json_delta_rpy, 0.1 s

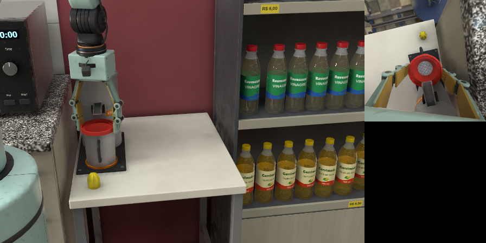R 602 -219 141, 0 0 -100, 34 94 0, 110. Camera -703 -308 703, 91 -13 -40, -14 -99 -1

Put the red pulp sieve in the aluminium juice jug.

{"arm": {"grip": 0.72}}
